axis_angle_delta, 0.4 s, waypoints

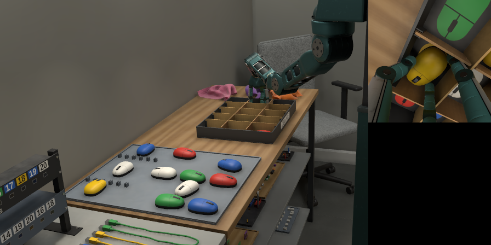R 602 -335 39, 4 -9 -100, -32 94 -10, 64, tips 0 -35 160, 37 21 164, -37 21 164. Base. Camera -640 1422 701, 67 -67 -32, -72 -69 -7

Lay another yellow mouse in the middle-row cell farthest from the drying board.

position: 0.0 0.3 0.0; rotation: 0.90 0.41 0.17 0.7; gripper: 6.3; thumb: 0.0 -0.2 0.0; index: -0.2 0.0 0.0; middle: 0.0 0.0 0.0
base: 0.0 0.0 0.0
